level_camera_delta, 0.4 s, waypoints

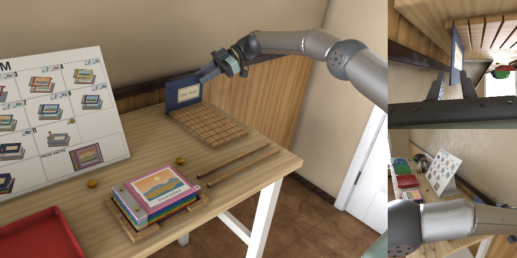R 48 425 1000, -82 48 -32, 42 13 -90, 28. Camera 536, 3 53 84, 100 -6 0

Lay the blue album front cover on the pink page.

R500500500500500499484
